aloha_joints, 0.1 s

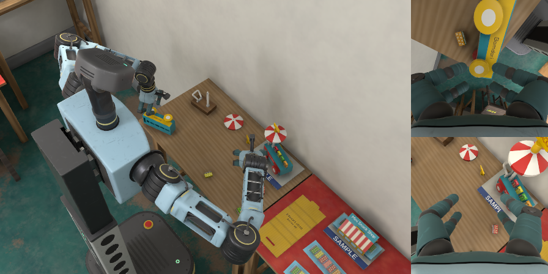R joints 53 79 -71 123 80 -39 81, 461 -202 152, 41 50 -76, 77 -64 0, 70, tips 19 -43 131, 19 43 131, -19 43 131, -19 -43 131. L joints 52 75 -76 131 68 -79 87, 337 260 86, 0 0 -100, -87 -50 0, 35, tips 19 25 110, 19 -26 110, -19 -25 110, -19 25 110. Torso joints 719. Base. Camera -230 -840 1578, 35 46 -81, 78 -63 -2
[0.913, 1.314, -1.325, 2.287, 1.188, -1.384, 1.515, 0.31, 0.019, 0.025, 0.110, 0.019, -0.026, 0.110, -0.019, -0.025, 0.110, -0.019, 0.025, 0.110, 0.922, 1.382, -1.244, 2.153, 1.400, -0.678, 1.414, 0.63, 0.019, -0.043, 0.131, 0.019, 0.043, 0.131, -0.019, 0.043, 0.131, -0.019, -0.043, 0.131, 0.719, 0.000, 0.000, 0.000]

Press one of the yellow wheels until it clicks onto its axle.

[0.913, 1.313, -1.325, 2.287, 1.188, -1.384, 1.514, 0.24, 0.019, 0.021, 0.109, 0.019, -0.022, 0.109, -0.019, -0.021, 0.109, -0.019, 0.021, 0.109, 0.922, 1.381, -1.244, 2.152, 1.399, -0.678, 1.415, 0.63, 0.019, -0.043, 0.131, 0.019, 0.043, 0.131, -0.019, 0.043, 0.131, -0.019, -0.044, 0.131, 0.719, 0.000, 0.000, 0.000]
